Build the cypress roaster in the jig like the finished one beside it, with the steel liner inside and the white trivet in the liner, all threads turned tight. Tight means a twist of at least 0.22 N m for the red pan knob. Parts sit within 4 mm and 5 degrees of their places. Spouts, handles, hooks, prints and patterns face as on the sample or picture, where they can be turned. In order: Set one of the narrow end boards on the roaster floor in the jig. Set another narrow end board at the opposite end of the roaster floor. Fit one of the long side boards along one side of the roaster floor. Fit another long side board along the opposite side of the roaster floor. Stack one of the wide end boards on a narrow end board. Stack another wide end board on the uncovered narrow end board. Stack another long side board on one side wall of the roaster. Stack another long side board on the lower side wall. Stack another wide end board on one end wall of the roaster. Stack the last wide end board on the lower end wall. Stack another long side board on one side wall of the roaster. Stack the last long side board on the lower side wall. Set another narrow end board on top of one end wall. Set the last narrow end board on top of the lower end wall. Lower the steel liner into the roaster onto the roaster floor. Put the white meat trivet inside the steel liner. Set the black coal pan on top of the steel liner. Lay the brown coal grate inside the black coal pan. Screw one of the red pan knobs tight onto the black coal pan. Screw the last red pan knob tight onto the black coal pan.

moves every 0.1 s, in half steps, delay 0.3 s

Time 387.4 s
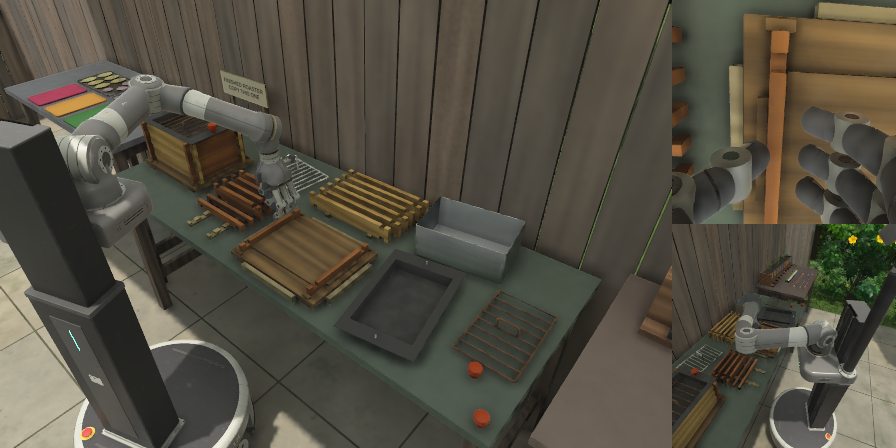C536 R447722584503600496575495435021t500477675i530521678m500521678r470521678e352636611

R574478563502498499500e561500483
R571486561502496499500e562504480
R552502545e546514484
R531516527e529522490
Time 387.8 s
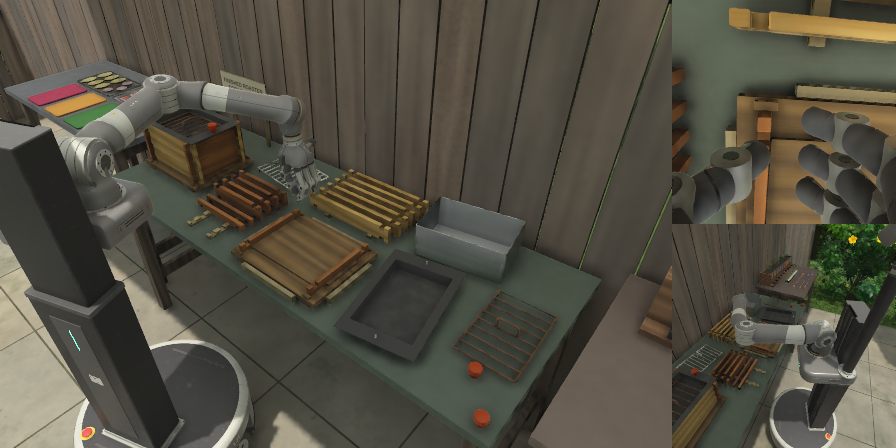C536 R466716600503600496577495436021t500477675i530521678m500521678r470521678e366636608

R513516512e512516496
R504508503e500504500
hold
hold
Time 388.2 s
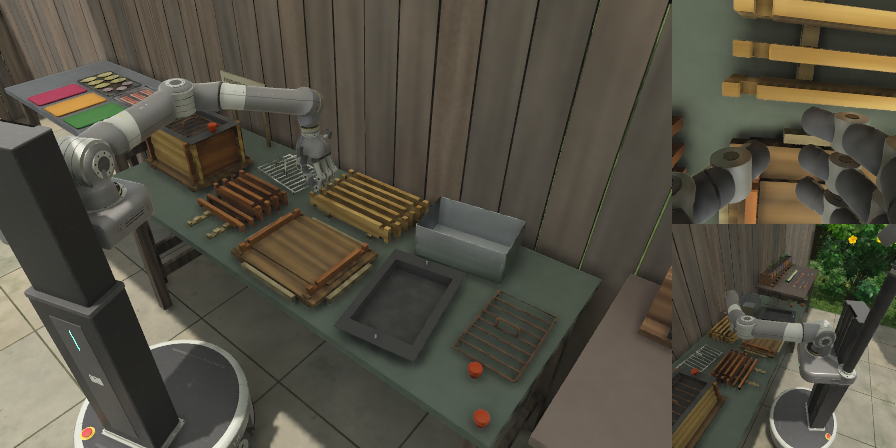C536 R474717606503600496578495437021t500477675i530521678m500521678r470521678e374639605

B501500500
B507500496
B519500488
B533499480
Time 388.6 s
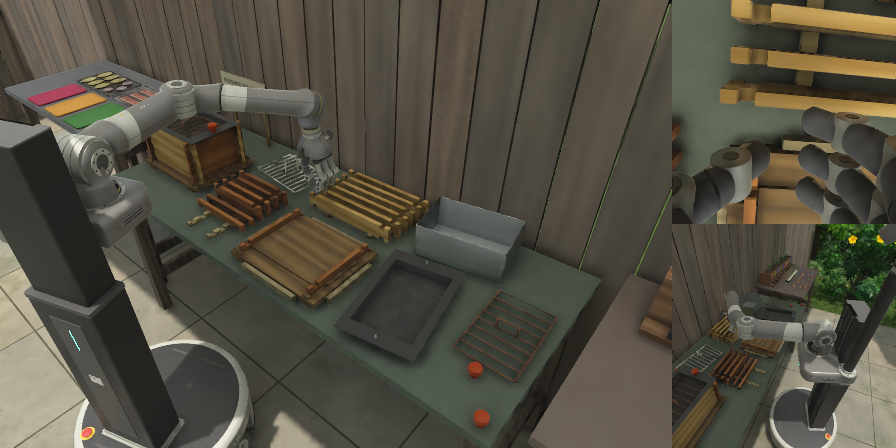C536 R474718607503600497578495437021t500477675i530521678m500521678r470521678e374639605

R504504503 B545499473
B554499469
B559498465
B560498463
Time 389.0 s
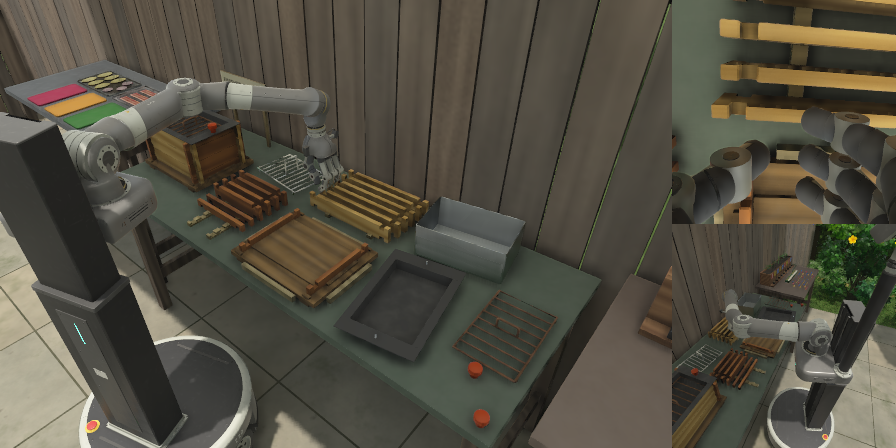C536 R483718609504600497575495434021t500477675i530521678m500521678r470521678e385639615

R502500499 B558498466
B553498470
B544499474
B533499481
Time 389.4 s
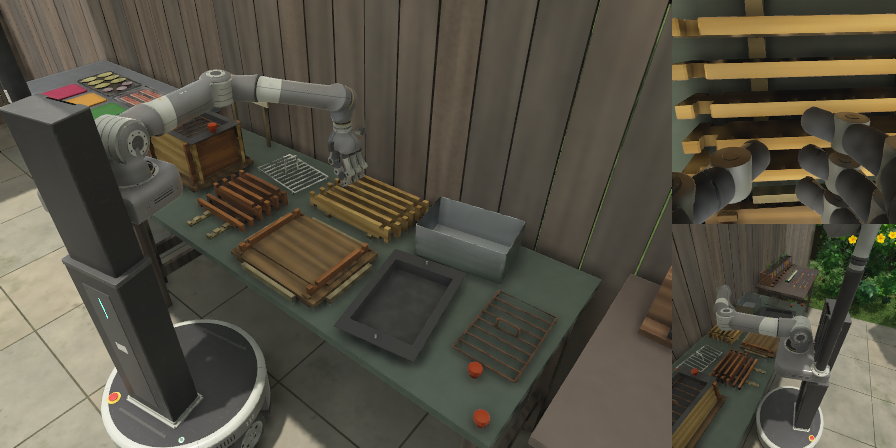C536 R507718617503600496566495425021t500477675i530521678m500521678r470521678e408639632

R497498499 B520500488
hold
hold
hold
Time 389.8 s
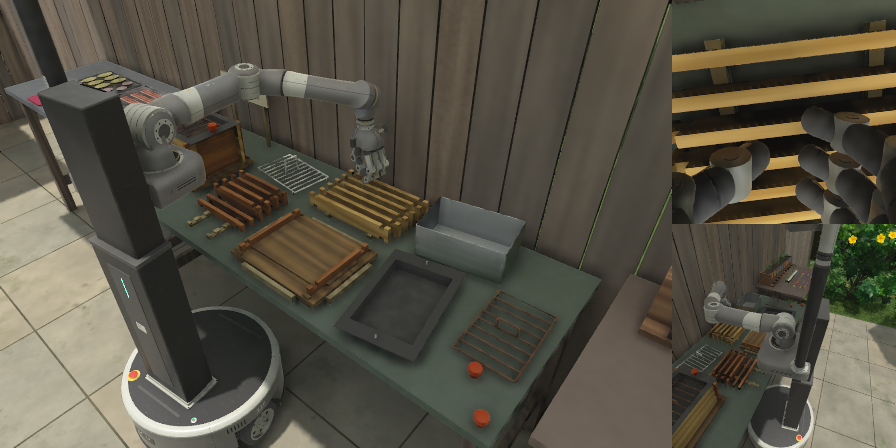C536 R520718619502600496562495421021t500477675i530521678m500521678r470521678e422639641

hold
hold
hold
R503488501500484500500
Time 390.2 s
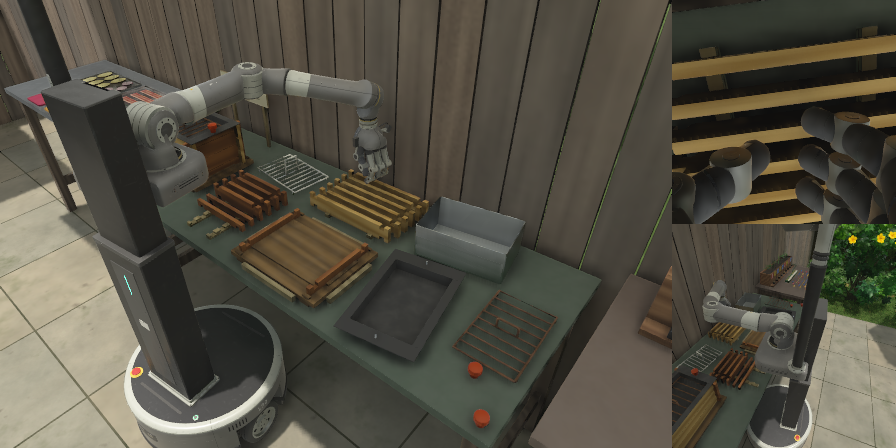C536 R520718619503600496562495421021t500477675i530521678m500521678r470521678e422639641

R509478504500464500500
R513484509501446502500
R518496509501432502500e515476486
R524508512501426502500e524488481
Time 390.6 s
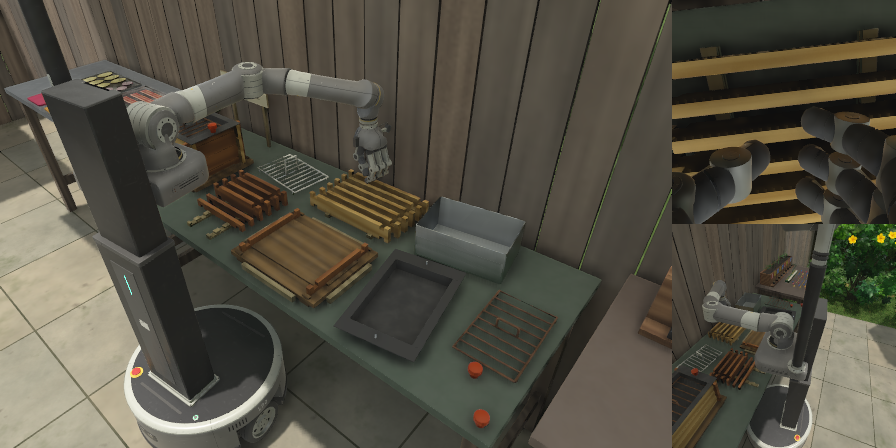C536 R521716620503600496568495427021t500477675i530521678m500521678r470521678e422636640

R528516515501424502500e529490477
R529518517501422502500e529488474
R528520515501422502500e533498472
R528518515501422502500e532500470
